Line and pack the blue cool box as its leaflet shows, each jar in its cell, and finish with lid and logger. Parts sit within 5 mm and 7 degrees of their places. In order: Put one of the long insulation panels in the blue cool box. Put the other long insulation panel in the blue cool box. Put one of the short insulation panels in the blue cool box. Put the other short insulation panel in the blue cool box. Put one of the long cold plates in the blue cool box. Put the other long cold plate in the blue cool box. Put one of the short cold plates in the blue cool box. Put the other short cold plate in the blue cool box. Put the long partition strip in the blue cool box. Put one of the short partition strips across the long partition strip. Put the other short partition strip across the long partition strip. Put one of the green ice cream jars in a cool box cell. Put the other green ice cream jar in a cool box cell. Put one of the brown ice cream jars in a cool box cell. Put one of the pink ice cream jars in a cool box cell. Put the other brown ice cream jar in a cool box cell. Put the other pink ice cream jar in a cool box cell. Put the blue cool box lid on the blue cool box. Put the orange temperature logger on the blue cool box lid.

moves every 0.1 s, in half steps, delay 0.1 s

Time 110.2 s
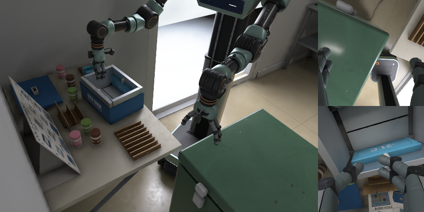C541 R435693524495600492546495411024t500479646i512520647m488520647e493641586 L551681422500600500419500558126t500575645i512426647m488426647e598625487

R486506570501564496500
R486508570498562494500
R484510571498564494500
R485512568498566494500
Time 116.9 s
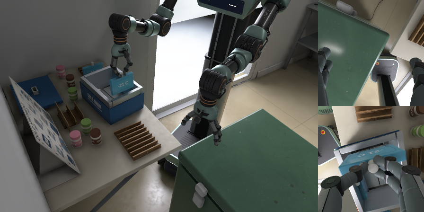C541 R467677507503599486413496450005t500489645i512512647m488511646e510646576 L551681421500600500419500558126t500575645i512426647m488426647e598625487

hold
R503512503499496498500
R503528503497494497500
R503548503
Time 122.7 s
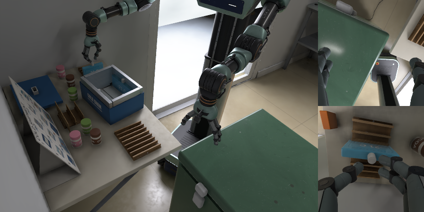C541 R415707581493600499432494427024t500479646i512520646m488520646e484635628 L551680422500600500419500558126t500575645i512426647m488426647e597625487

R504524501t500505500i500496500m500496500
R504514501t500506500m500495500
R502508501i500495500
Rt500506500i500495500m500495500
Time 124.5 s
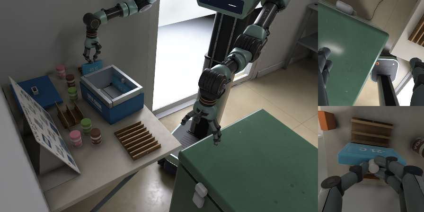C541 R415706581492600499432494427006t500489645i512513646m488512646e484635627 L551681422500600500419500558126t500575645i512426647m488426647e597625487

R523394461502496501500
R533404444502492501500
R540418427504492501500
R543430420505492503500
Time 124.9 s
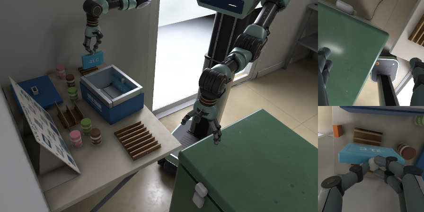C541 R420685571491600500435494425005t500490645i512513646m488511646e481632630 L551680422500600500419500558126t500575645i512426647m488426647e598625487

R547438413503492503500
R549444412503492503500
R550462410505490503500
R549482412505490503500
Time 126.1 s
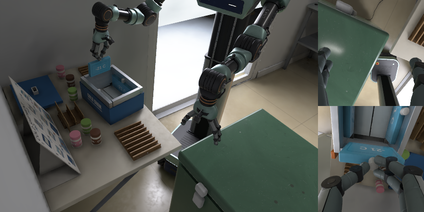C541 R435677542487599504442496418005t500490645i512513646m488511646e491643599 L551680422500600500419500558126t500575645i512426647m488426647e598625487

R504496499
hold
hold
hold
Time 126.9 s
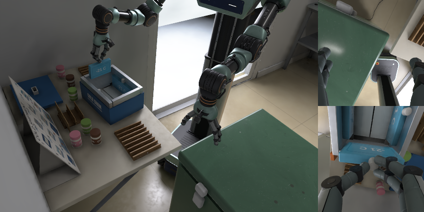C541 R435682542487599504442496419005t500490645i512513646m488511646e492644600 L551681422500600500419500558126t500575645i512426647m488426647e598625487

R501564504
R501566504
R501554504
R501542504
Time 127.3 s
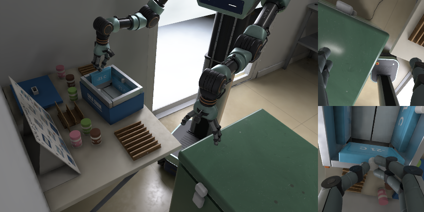C541 R435696543487599504442496419005t500490645i512513646m488511646e495646600 L551681422500600500419500558126t500575645i512426647m488426647e598625487

R501530502
R502526501
R502520501
R502516501
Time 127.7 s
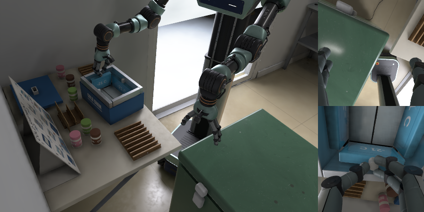C541 R435704543487599504442496419005t500490645i512513646m488511646e496647600 L551681422500600500419500558126t500575645i512426647m488426647e598625487

R502512501
R504508501
R504504501
hold
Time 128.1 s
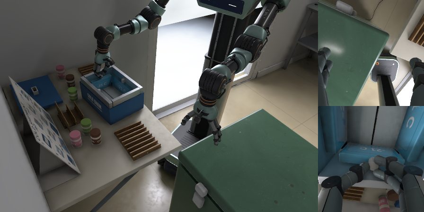C541 R435707543487599504442496419005t500490645i512513646m488511646e497647599 L551681422500600500419500558126t500575645i512426647m488426647e598625487

hold
R502498501t500509496i500492497m500493497
R502500501t500503499i500497499m500498499
Rt500499500i500501500m500501500
R502494501t500498500i500502500m500502500
R502472501t500496500i500503500m500503500
R499450502500502500500t500496500i500504500m500504500
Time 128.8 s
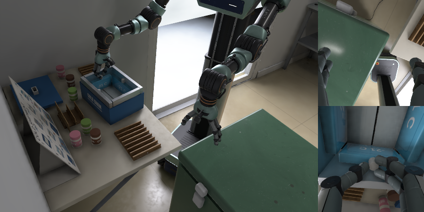C541 R435707543487599504442496419008t500488645i512515646m488513646e497647599 L551681422500600500419500558126t500575645i512426647m488426647e597625487

R492442500498510499500t500492500i500506500m500506500
R485450500493518498500t500498500i500499500m500501500
R483470498491526498500t500499500
R483486498491530498500
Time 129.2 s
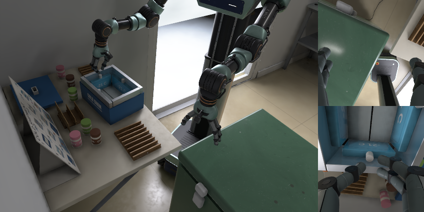C541 R433697543488599503436495423019t500482645i512519646m488517646e494645600 L551680422500600500419500558126t500575645i512426647m488426647e597625487

R489494499493524498500
R492496500496516499500
hold
hold
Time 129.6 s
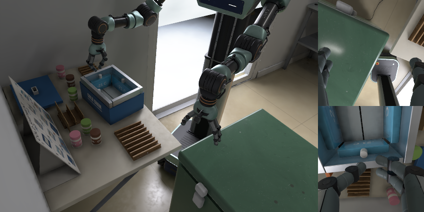C541 R430695542490599500424492436015t500483645i512516646m488516646e491643600 L551681422500600500419500558126t500575645i512426647m488426647e597625487

R503496503500500500500
hold
R502498501 B501500501
B507497504
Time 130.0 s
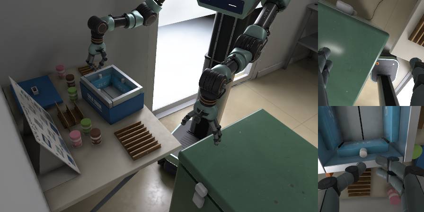C541 R430695542490599500423492436015t500483645i512515646m488516646e491643600 L551681422500600500419500558126t500575645i512426647m488426647e598625487

B517492509
B529487515
B539483521
B547480525
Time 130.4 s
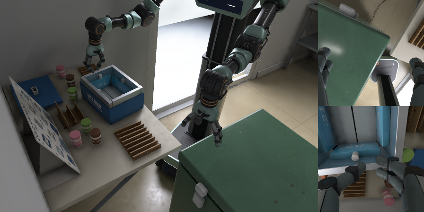C541 R426694535489599499425492434015t500483645i512515646m488516646e485643593 L550680418500600500417500556126t500575645i512426647m488426647e594624483

B552478528
B553477528
B552478527
B546480525
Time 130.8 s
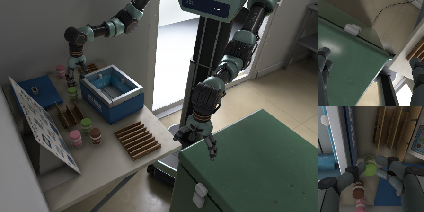C541 R410696508490600499430493429015t500483645i512515646m488516646e465643572 L543681400500600500413500549126t500575645i512426647m488426647e583624471

B537484521
B528488516
B516493509
hold
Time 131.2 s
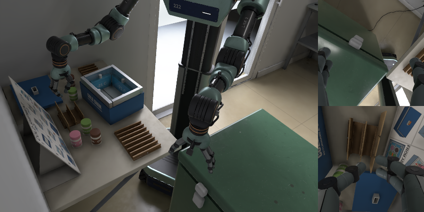C541 R399696486490600499435493424015t500483645i512515646m488516646e451643554 L539681387500600500410500543126t500575645i512426647m488426647e575625461

hold
hold
hold
hold
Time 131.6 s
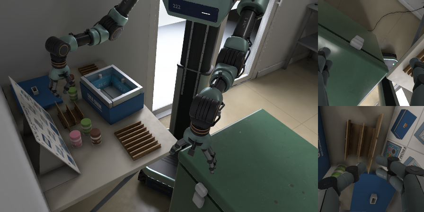C541 R400695486490599498436492424015t500483645i512515646m488516646e450643553 L540680388500600500410500543126t500575645i512426647m488426647e575625460

hold
hold
hold
hold
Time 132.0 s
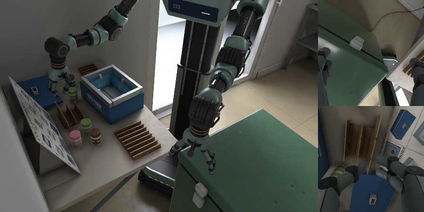C541 R399696484490600498436492424015t500483645i512515646m488516646e450643552 L539681387500600500410500543126t500575645i512426647m488426647e574624459

hold
R498516501498508501500
R491538496496516499500
R486558495491524498500
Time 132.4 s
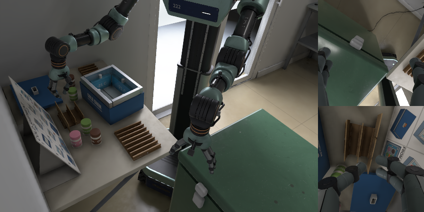C541 R399696485490599498434492425015t500483645i512515646m488516646e450643552 L540680388500600500410500543126t500575645i512426647m488426647e574625460

R484568496489530499500
R487558499492526500500
R492540500494520502500
R498518501496510501500
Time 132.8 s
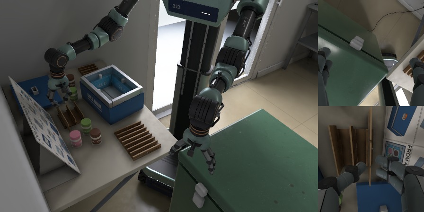C541 R396710484491599494421489440015t500483645i512515646m488516646e450643550 L539681387500600500410500543126t500575645i512426647m488426647e574625460

hold
hold
hold
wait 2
R501496504
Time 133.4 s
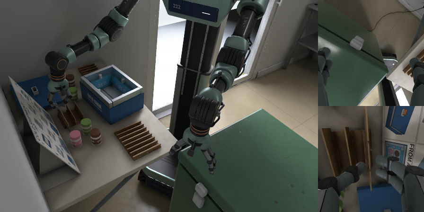C541 R395713484490599493418488443015t500483645i512515646m488516646e451643550 L540681387500600500410500543126t500575645i512426647m488426647e574625460

hold
hold
R503498503
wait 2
R502516499
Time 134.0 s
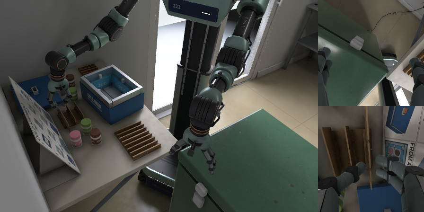C541 R395713484490599493418488443015t500483645i512515646m488516646e450643550 L540681387500600500410500543126t500575645i512426647m488426647e574625460

R501536498
R503542495
R501536498
R502532501
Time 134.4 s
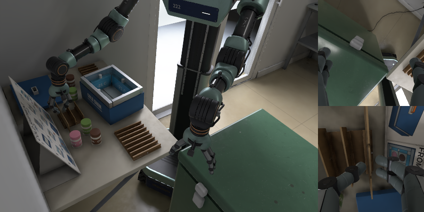C541 R395720483490599493418488443015t500483645i512515646m488516646e451642547 L540681387500600500410500543126t500575645i512426647m488426647e574625460

R503528503t500504500i500497500m500497500
R502518501t500505500i500496500m500496500
R502508501
Rt500505500i500496500m500496500
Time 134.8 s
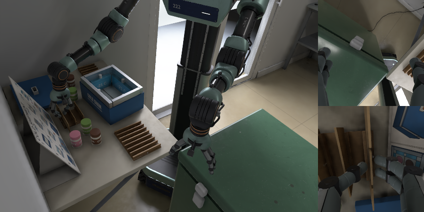C541 R395726483490599493418488443009t500487645i512513646m488513646e451641544 L540681387500600500410500543126t500575645i512426647m488426647e574625460

Rt500505500i500496500m500496500
Ri500496500m500496500
Rt500505500i500496500m500496500
Rt500499500i500501500m500496500
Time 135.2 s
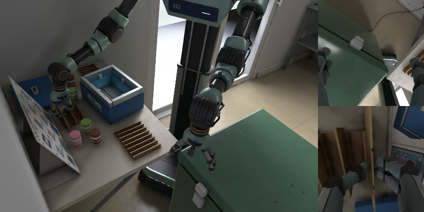C541 R395726483490599493418488443001t500491646i512509646m488509646e451641543 L540681387500600500410500543126t500575645i512426647m488426647e574625460

Rt500503498i500498499m500498499
Rt500509495i500494497m500494497
Rt500515493i500490496m500491496
R501494502t500515493i500489496m500490496
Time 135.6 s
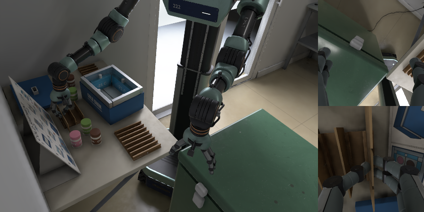C541 R395726483490599493418488443000t500492645i512509646m488508646e451641543 L540681387500600500410500543126t500575645i512426647m488426647e574625460

R502472501
R503444503m500490495
R513418511i500490495
R526402520
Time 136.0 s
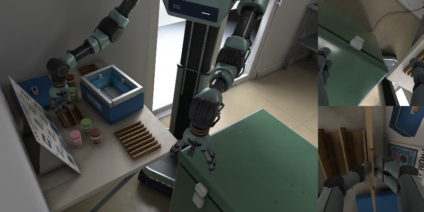C541 R395718483490599493418488443000t500493645i512508646m488508646e451642547 L540681387500600500410500543126t500575645i512426647m488426647e574625460

R544404532500498500500
R559416542500494500500
R574428553500494500500
R580442557500494500500
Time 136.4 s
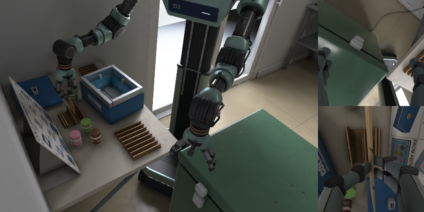C541 R405700490489599492420487441000t500493645i512508646m488508646e452646562 L540681387500600500410500543126t500575645i512426647m488426647e574625460

R585452562499494498500
R587460562501494498500
R590462565501494498500
R587464562500494500500
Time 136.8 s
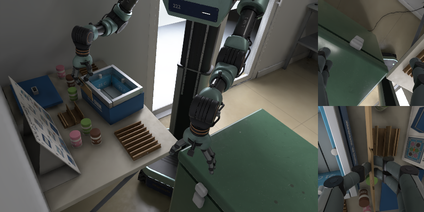C541 R423690503489599492423487438000t500493645i512508646m488508646e453647581 L540680387500600500410500543126t500575645i512426647m488426647e574625459

R587466564500494500500
R590470565501494498500
R587486564501494498500
R580506557500494500500
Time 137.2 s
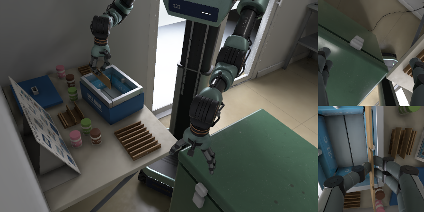C541 R441683517490599491426486434000t500493645i512508646m488508646e453642598 L540680387500600500410500543126t500575645i512426647m488426647e574624459

R556526541
R528534519
R510524506
hold
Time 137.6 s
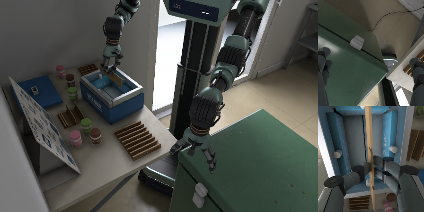C541 R451689524490599491427486433000t500493645i512508646m488508646e463643608 L540680387500600500410500543126t500575645i512426647m488426647e574624459

hold
hold
R501516504499500498500
R501534504
